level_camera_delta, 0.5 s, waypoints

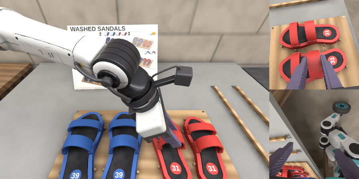R 566 335 -95, -57 79 23, -37 0 -93, 103. L 106 327 180, 51 86 0, 0 0 -100, 31. Base. Camera 437, 0 66 75, 100 0 0

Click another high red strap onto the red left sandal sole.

R500500501501499500500 L500514500500500500490 B499500500
